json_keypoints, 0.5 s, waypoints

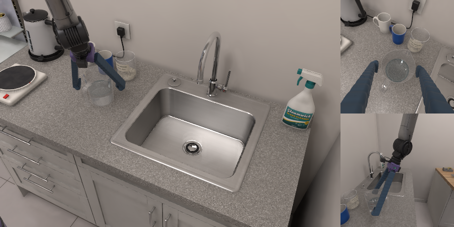R 769 10 997, 41 20 -89, 43 -90 0, 162. Camera -67 -732 1885, 64 31 -70, 44 -90 1
{"arm": {"points": [719.5, -14.3, 1103.8, 730.1, 92.1, 997.5, 808.1, -72.8, 996.8]}}

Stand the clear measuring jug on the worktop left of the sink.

{"arm": {"points": [687.7, -29.5, 1171.6, 695.3, 83.2, 1065.4, 779.4, -94.4, 1064.7]}}
